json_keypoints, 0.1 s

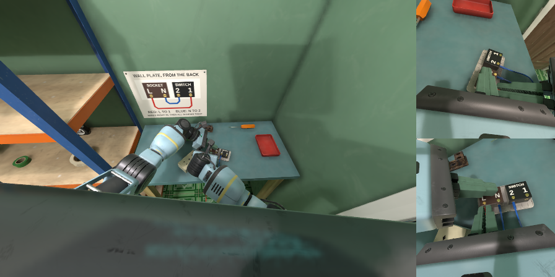R 502 39 834, 73 -15 -67, -19 -98 1, 4. L 542 14 844, -4 -80 -60, -100 5 0, 0. Base. Head 5 49. Camera 84 7 1441, 65 6 -75, 9 -100 0
{"right": {"points": [415.0, 56.6, 914.7, 504.6, 50.5, 834.2, 500.0, 27.2, 834.3]}, "left": {"points": [546.7, 109.7, 915.6, 531.9, 14.1, 843.9, 551.9, 13.2, 843.9]}, "base": [0.0, 0.0, 0.000], "head": [0.094, 0.856]}

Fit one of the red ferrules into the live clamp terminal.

{"right": {"points": [416.0, 56.8, 914.7, 505.1, 48.9, 834.1, 501.2, 29.0, 834.2]}, "left": {"points": [545.0, 109.7, 908.4, 529.4, 15.3, 835.3, 549.8, 14.3, 835.1]}, "base": [0.1, -0.2, 0.000]}
